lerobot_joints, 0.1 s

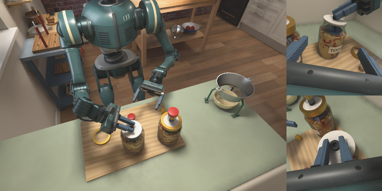R joints 35 6 -7 91 54 -89 137, 569 -72 995, 34 74 -59, 91 -42 0, 21. L joints 6 30 -33 123 -151 28 2, 457 35 970, 71 -68 -17, -70 -72 0, 110. Torso joints 425. Base. Camera 892 -128 1567, -62 22 -76, 35 94 -1
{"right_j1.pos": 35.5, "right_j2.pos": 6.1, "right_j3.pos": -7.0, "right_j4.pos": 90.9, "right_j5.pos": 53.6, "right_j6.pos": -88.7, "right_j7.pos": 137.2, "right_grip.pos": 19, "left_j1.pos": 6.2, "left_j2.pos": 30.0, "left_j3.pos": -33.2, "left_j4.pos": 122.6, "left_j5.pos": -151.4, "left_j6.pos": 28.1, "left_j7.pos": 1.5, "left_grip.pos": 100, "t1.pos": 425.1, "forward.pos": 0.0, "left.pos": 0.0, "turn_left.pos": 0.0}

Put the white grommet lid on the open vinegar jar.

{"right_j1.pos": 34.9, "right_j2.pos": 6.1, "right_j3.pos": -7.0, "right_j4.pos": 90.9, "right_j5.pos": 53.6, "right_j6.pos": -88.0, "right_j7.pos": 136.5, "right_grip.pos": 36, "left_j1.pos": 6.3, "left_j2.pos": 30.0, "left_j3.pos": -33.2, "left_j4.pos": 122.6, "left_j5.pos": -151.4, "left_j6.pos": 28.1, "left_j7.pos": 1.5, "left_grip.pos": 100, "t1.pos": 425.1, "forward.pos": 0.0, "left.pos": 0.0, "turn_left.pos": 0.0}
